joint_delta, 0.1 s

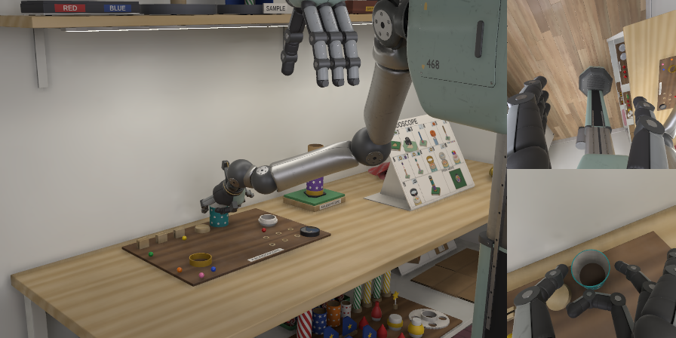R joints -12 25 23 76 36 -52 132, 300 -775 62, -1 -77 -64, -100 2 0, 72, tips 0 -46 145, 23 104 128, 0 44 146, -23 -22 98. L joints 145 20 -119 104 -71 47 -102, 475 99 553, 0 0 -100, 0 -100 0, 126, tips 0 76 145, 23 -74 147, 0 -74 147, -23 -74 147. Torso joints 879. Base. Camera 894 872 634, -38 -89 -25, -92 39 0

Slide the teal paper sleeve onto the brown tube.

R500500500500500500500489t500507500m500496500r500500500 B500500500
